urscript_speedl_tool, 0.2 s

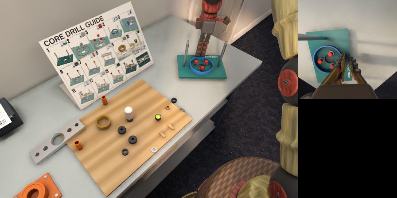R 246 645 815, -1 100 -1, 7 1 100, 14. Camera 700, -1 78 62, 100 1 0

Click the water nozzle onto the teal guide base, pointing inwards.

speedl(in_tool([0.000, -0.002, 0.009, -0.02, -0.01, 0.01]), a=5)
rq_move(207)
